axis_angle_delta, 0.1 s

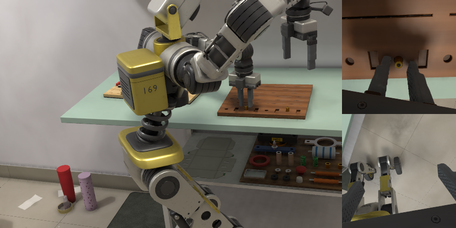R 330 -280 327, 0 0 -100, 0 -100 0, 110. L 353 109 43, 0 0 -100, 56 -83 0, 26. Base. Camera -445 -1434 811, 28 87 -41, 93 -35 -12

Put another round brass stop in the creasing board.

right position: 0.0 0.0 0.0
left position: 0.0 0.0 -0.8
